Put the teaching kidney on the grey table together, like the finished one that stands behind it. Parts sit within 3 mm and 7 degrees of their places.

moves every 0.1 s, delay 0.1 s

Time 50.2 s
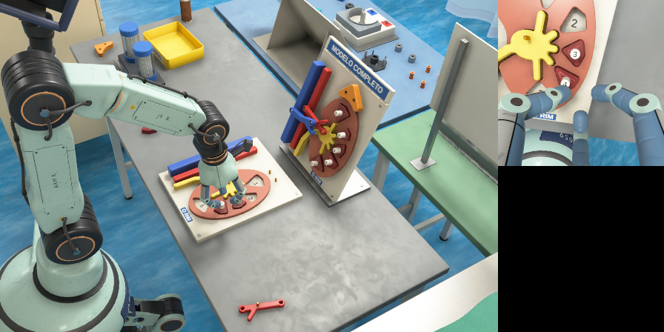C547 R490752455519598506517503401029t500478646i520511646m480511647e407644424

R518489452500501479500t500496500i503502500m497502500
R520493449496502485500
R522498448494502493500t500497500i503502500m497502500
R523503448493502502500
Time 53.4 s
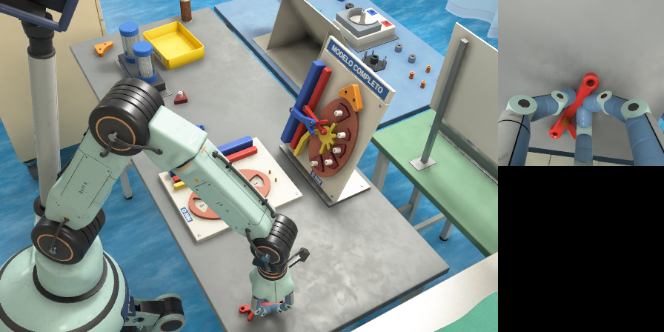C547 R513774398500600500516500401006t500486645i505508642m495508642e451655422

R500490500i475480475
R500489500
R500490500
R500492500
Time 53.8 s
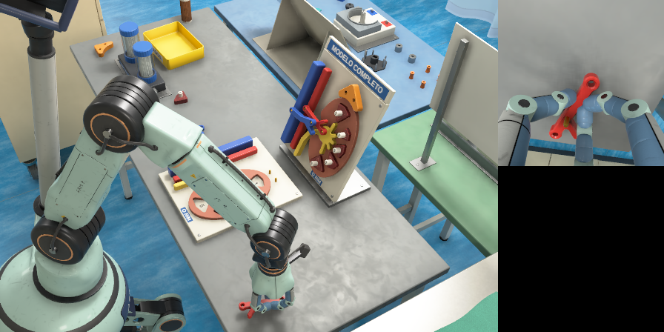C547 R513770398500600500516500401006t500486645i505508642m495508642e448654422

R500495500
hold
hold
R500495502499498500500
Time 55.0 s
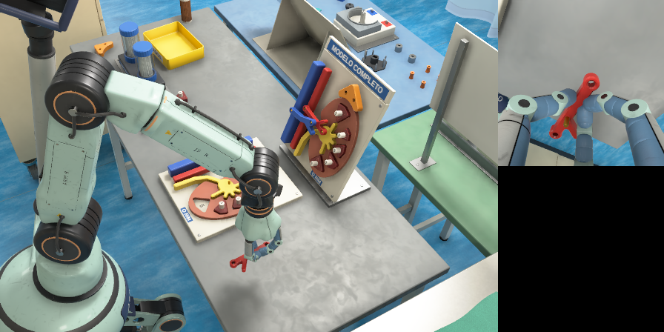C547 R506754424500600498559499419006t500486645i505508642m495508642e432647429

R484494554500464502500
R485496552501463502500
R485497553501462502500
R485499553501464502500
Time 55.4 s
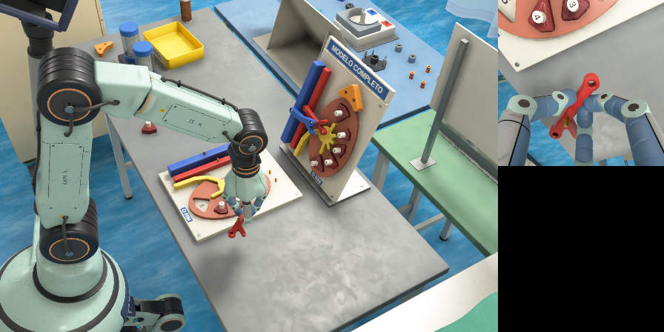C547 R499751450499600496595500469006t500486645i505508642m495508642e427646430

R484502554501465502500
R484504556501467502500
R484505558501469502500
R484509559501474502500
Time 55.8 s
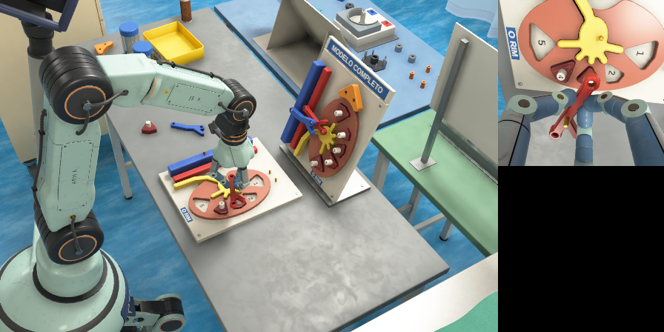C547 R492753475498600495598502518006t500486645i505508642m495508642e431647434

R484512557501480502500
R486515547501489501500
R489517537501495500500
R495516521
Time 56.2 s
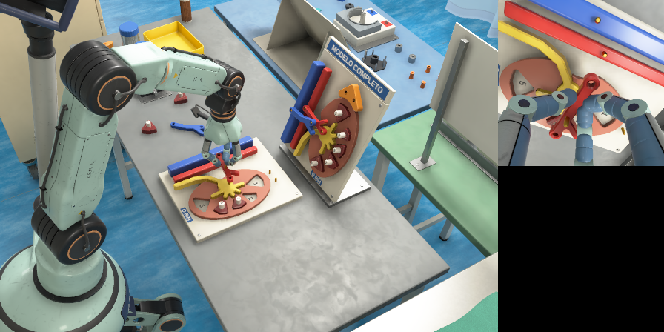C547 R486759496498600495593504537006t500486645i505508642m495508642e437651443

R498514509
R499508502501500501500
hold
hold
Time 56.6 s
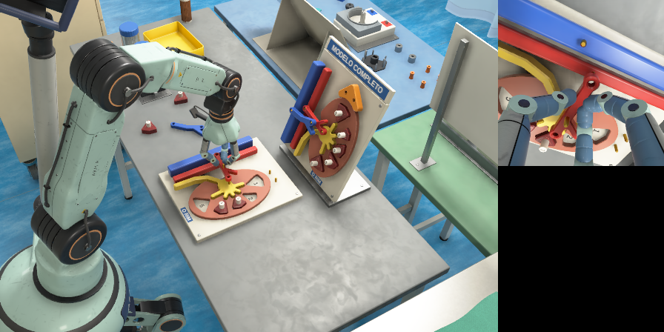C547 R485762498498600496593504538006t500486645i505508642m495508642e439652446

R501501500
R502502501501500499500
R502503502
R501505501
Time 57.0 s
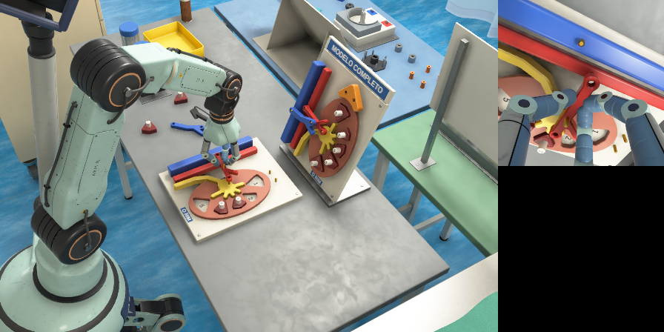C547 R486763498498600496593503538006t500486645i505508642m495508642e439652446

R500506501500501499500
R500505500
R500504500
hold
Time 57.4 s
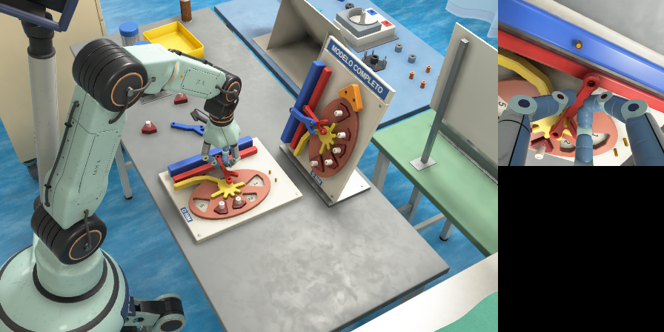C547 R486765498499600496593502537006t500486645i505508642m495508642e440652447

R500501500
hold
hold
R500502500
R500504500t500522486i480484482m521484482
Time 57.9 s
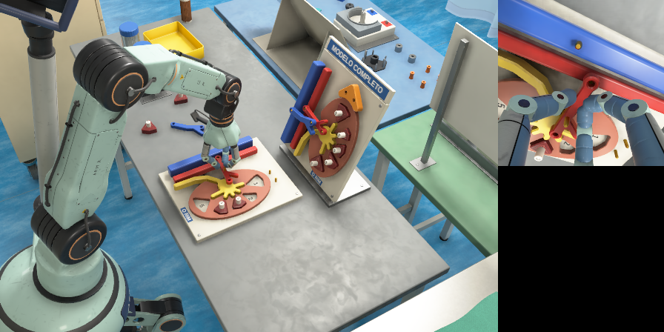C547 R486766498499600497593502537006t500486645i505508642m495508642e440653447

R500503500t500508496i492494495m508494495
Rt500499500i501500500m499500500
Rt500497500i503502500m497502500
R500501500t500496500i504502500m496502500
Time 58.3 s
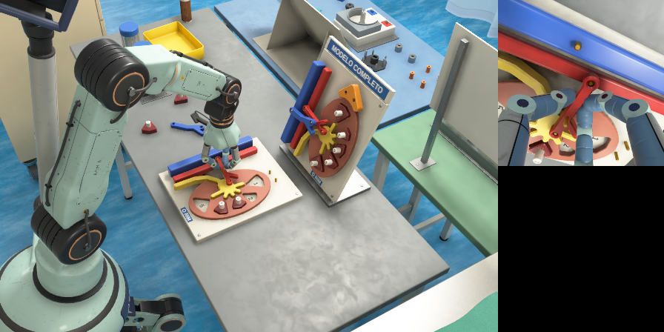C547 R486767499499600496593502537011t500483646i507509643m493509643e441653447

Rt500491500i510503502m490503502
Rt500491500i512503503m488503503
Rt500494501i511502503m489502503
Ri507501502
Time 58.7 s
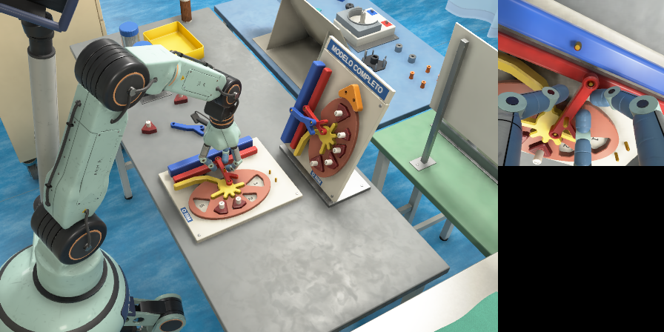C547 R486767498499600496593502537029t500474646i517512645m482512645e441653447

Rt500500501i505501502
R500499500i506501502m498500501
R500495500i507501503
R500489501500498500500
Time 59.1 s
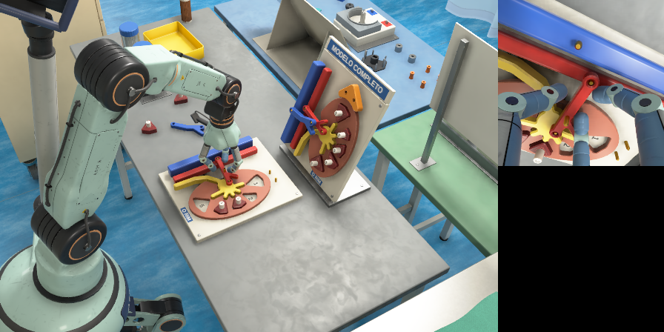C547 R486766498499600496593502537034t500474647i522513646m479513647e440652447

R498480502503493499500i502500501
R496473503506487496500t500498500i501501500m497502500
R492472506509477493500i500501499
R489474510511469490500t500496500i502502499m496502500
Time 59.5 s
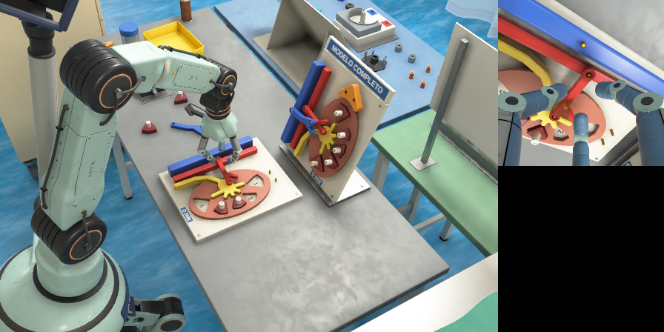C547 R485757500504600503586496550037t500473647i524513647m477513647e436650442

R486479514511466487500
R485483515510465484500t500496500i504502500m497502500
R484487516509466482500i503502500
R483490518508466481500t500497500i503502500m497502500
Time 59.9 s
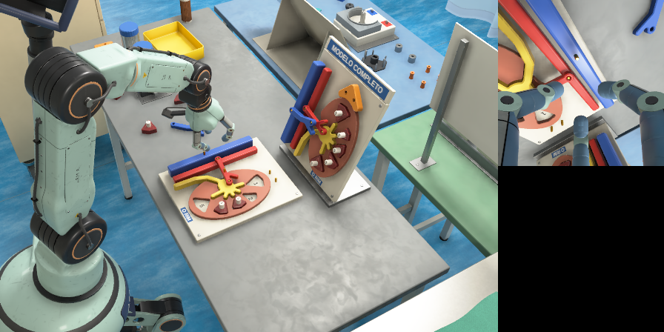C547 R479748507518596523547471584045t500469647i527515647m474515647e426646431

R481493520507467480500m498501500
R481495521506471480500
R480497521504478482500
R481498520502485487500
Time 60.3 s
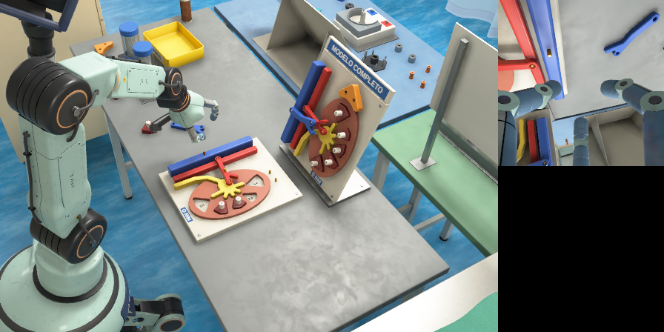C547 R470745517531584544489457590050t500467647i529517647m471517647e421645423

R486499516502492494500
R491500512
R495500506
hold
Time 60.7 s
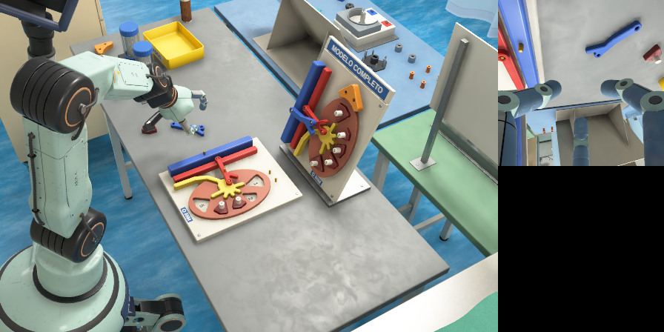C547 R466744523532582548480456588050t500467647i529517647m471517647e422645424

hold
hold
B499501500
B497503500
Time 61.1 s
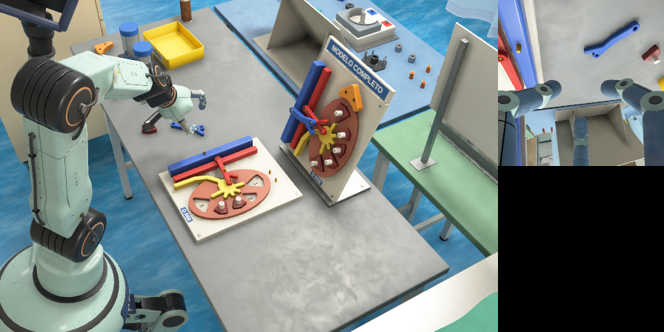C547 R465744523532582548481456588050t500467647i529517647m471517647e422645424

R500500500 B495506500
B493510500
B490514500
B487517500
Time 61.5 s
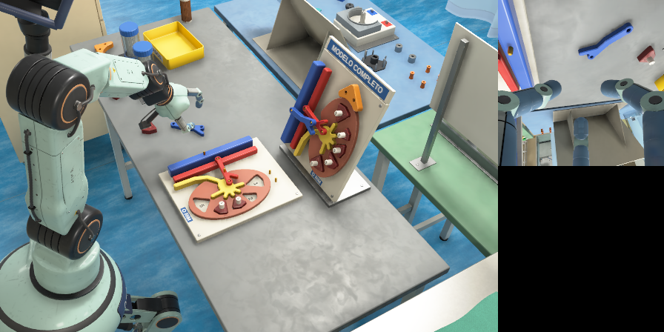C547 R463744525532582548481456588050t500467647i529517647m471517647e420645426

B485519500
B483523500
B481525500
B479527499
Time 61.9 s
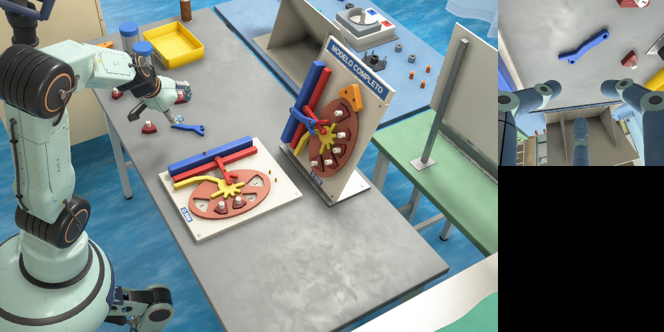C547 R454744533532582548481456588050t500467647i529517647m471517647e412645433

B477530499
B476532500
B475534500
B473535500
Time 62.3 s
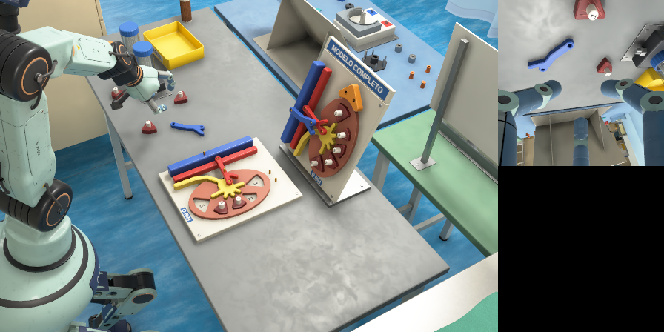C547 R440744546532582548481456588050t500467647i529517647m471517647e396645447

B472537500
B472538500
B472537499
B471537499
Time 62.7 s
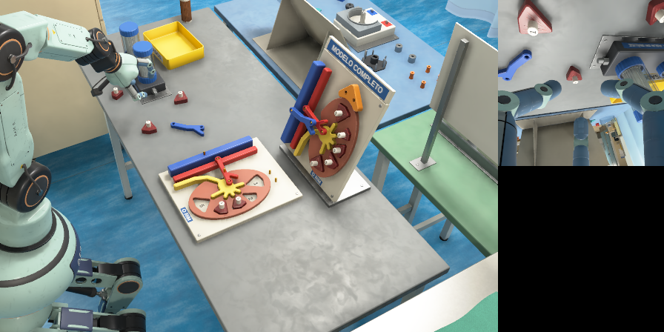C547 R424744560532582548481456588050t500467647i529517647m471517647e380645461

B470539500
B471539500
B472538500
B472536500
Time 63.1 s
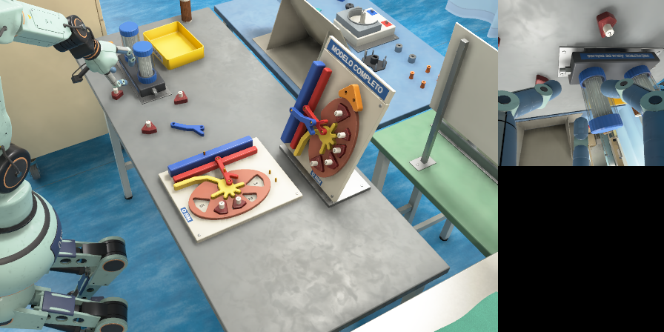C547 R408744574532582548481456588050t500467647i529517647m471517647e365645475

B473535500
B474534499
B476533499
B477531500
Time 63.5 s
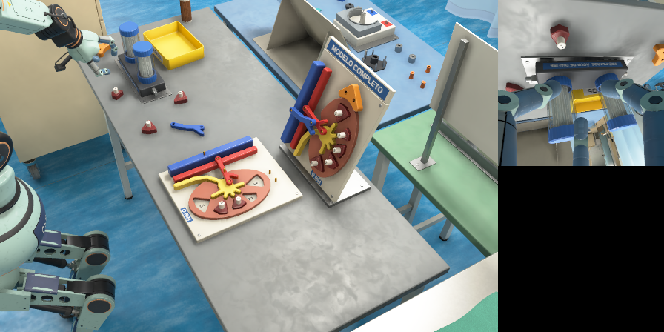C547 R394744586532582548481456588050t500467647i529517647m471517647e350645488

B478529500
B480526500
B483522500
B485520500
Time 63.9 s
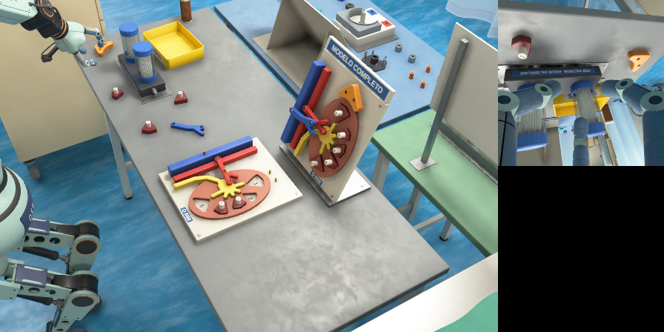C547 R383744596532582548481456588050t500467647i529517647m471517647e339645497

B487517500
B490513500
B492510500
B495507500
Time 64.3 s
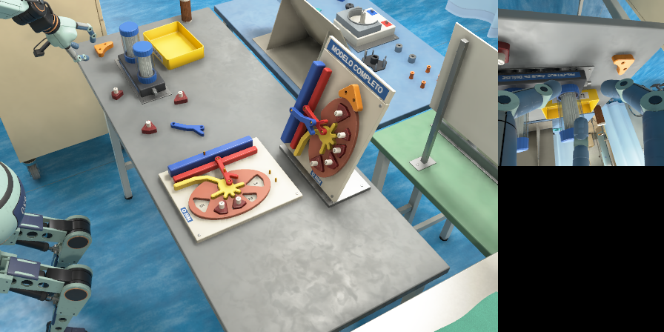C547 R378744601532582548481456588050t500467647i529517647m471517647e335645502

B497504500
hold
hold
hold
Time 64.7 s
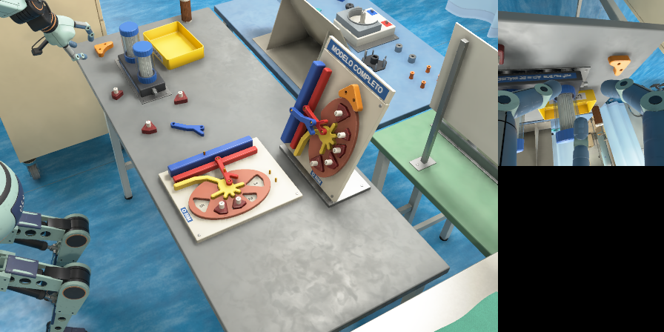C547 R377744602532582548481456588050t500467647i529517647m471517647e333645503

hold
hold
R500502504498499500500
R501505509496497500500
R501507516492493501500
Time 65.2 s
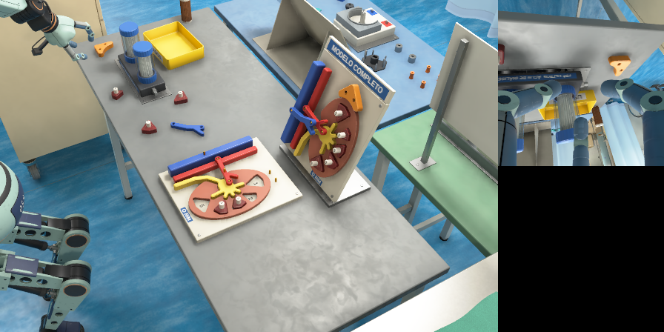C547 R377745603532583546480458589050t500467647i529517647m471517647e334645506

R501509521486489502500
R501513526482482503500
R501515530481476502500
R501516533485470498500
